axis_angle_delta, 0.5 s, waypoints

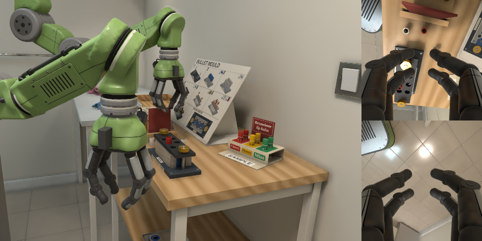R 495 -276 75, 0 0 -100, 98 -21 0, 28, tips 18 -22 147, 18 22 147, -18 22 147, -18 -22 147. L 507 179 136, 2 2 -100, 78 63 3, 22, tips 18 19 147, 18 -19 147, -18 -19 147, -18 19 146. Base. Camera 649 -741 346, -11 96 -26, 99 12 4

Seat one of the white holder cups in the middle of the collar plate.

right position: 0.0 0.0 0.0; gripper: 2.8; thumb: 0.0 0.0 0.0; index: 0.0 0.1 0.0; middle: 0.0 0.0 0.0
left position: -0.6 8.0 0.8; rotation: -0.01 0.00 1.00 53.5; gripper: 2.3; thumb: 0.0 0.0 -0.1; index: 0.0 0.0 0.0; middle: 0.0 0.0 0.0; ring: 0.0 -0.1 0.0
base: 0.0 0.0 0.0
